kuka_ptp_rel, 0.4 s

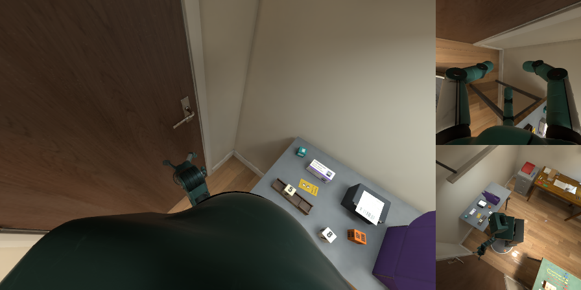R joints -51 -7 140 12 -100 85, 337 238 885, 71 12 -70, 56 -70 45, 62, tips 0 -39 152, 33 19 153, -34 20 153. Torso joints 632. Base. Head 21 57. Camera 95 26 1514, 51 20 -84, 37 -93 0

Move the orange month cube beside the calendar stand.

PTP_REL {A1 -0.33, A2 0.04, A3 -0.04, A4 -0.20, A5 0.05, A6 0.22}
SET_base({forward 0.2, left 0.0, turn_left -3.03})
